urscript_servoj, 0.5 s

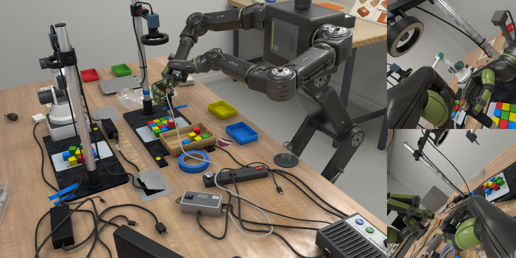R joints 78 51 -114 87 65 36 102, 561 -124 174, 4 100 -2, 100 -4 6, 18, tips 15 28 125, 21 61 126, 4 60 125, -12 59 121, -28 57 109. L joints 81 19 -87 100 22 -45 55, 557 -112 226, 49 -26 -83, -54 65 -53, 0, tips 21 -44 80, 17 -48 125, 6 -44 74, -10 -40 66, -22 -39 60. Torso joints 428. Base. Camera 1064 1195 846, -36 -78 -51, -89 44 -5
servoj([1.3603, 0.8869, -1.9952, 1.5186, 1.1304, 0.6306, 1.7716]) # right
rq_move(208) # right
set_thumb([0.015, 0.028, 0.125]) # right
set_index([0.021, 0.061, 0.126]) # right
set_middle([0.004, 0.060, 0.125]) # right
set_ring([-0.012, 0.059, 0.121]) # right
set_little([-0.028, 0.057, 0.109]) # right
servoj([1.4194, 0.3342, -1.5222, 1.7421, 0.3913, -0.7858, 0.9645]) # left
rq_move(255) # left
set_thumb([0.021, -0.044, 0.080]) # left
set_index([0.017, -0.048, 0.125]) # left
set_middle([0.006, -0.044, 0.074]) # left
set_ring([-0.010, -0.040, 0.066]) # left
set_little([-0.022, -0.039, 0.060]) # left
set_torso([0.428])
set_base([0.000, 0.000, 0.0000])

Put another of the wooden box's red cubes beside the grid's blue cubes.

servoj([1.3240, 0.8626, -1.9954, 1.4722, 1.1204, 0.6629, 1.7730]) # right
rq_move(247) # right
set_thumb([0.015, 0.043, 0.121]) # right
set_index([0.021, 0.056, 0.124]) # right
set_middle([0.004, 0.054, 0.123]) # right
set_ring([-0.012, 0.058, 0.121]) # right
set_little([-0.028, 0.058, 0.109]) # right
servoj([1.3684, 0.3276, -1.5269, 1.7272, 0.3289, -0.7738, 0.9704]) # left
set_thumb([0.022, -0.044, 0.081]) # left
set_little([-0.022, -0.038, 0.060]) # left
set_base([0.000, 0.000, -0.0001])
